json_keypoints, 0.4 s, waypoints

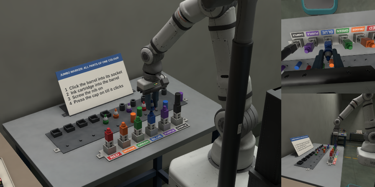R 422 98 138, 0 0 -100, -7 100 0, 23. Base. Camera -820 907 1036, 74 -45 -49, -52 -85 -1
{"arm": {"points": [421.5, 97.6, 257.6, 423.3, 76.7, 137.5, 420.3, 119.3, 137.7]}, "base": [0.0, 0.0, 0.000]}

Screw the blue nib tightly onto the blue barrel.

{"arm": {"points": [422.2, 98.7, 241.6, 423.8, 80.4, 121.6, 421.2, 117.9, 121.7]}, "base": [0.1, 0.0, 0.000]}
